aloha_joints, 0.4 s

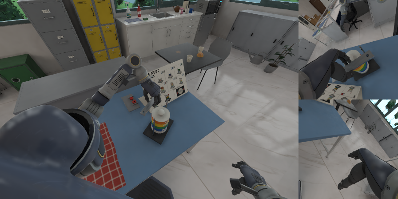R joints 60 -19 -28 126 13 -79 -35, 353 -266 902, 0 1 -100, 100 0 0, 96, tips 15 -12 123, 21 102 125, 4 107 125, -12 107 122, -28 105 102. L joints 53 59 -56 86 89 -104 -65, 453 230 1040, -1 1 -100, 4 100 1, 23, tips 15 -29 124, 24 -67 125, 6 -67 125, -10 -43 56, -22 -42 50. Torso joints 651. Base. Head 30 48. Camera 101 40 1511, 58 33 -75, 50 -87 0
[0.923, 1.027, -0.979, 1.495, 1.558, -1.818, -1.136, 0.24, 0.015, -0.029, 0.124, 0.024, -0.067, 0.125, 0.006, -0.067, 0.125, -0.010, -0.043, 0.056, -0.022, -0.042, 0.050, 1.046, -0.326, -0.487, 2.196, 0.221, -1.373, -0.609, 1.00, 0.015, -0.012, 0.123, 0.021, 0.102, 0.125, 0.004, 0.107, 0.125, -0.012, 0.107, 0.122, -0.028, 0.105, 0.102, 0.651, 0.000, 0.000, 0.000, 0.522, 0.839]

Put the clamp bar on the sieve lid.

[0.888, 1.043, -1.034, 1.524, 1.579, -1.738, -1.073, 0.09, 0.016, -0.043, 0.119, 0.022, -0.061, 0.124, 0.006, -0.059, 0.123, -0.010, -0.043, 0.056, -0.022, -0.042, 0.051, 1.046, -0.327, -0.486, 2.196, 0.221, -1.372, -0.610, 1.00, 0.015, -0.012, 0.123, 0.021, 0.106, 0.123, 0.004, 0.107, 0.125, -0.012, 0.107, 0.122, -0.028, 0.105, 0.101, 0.652, 0.000, 0.000, 0.000, 0.521, 0.839]
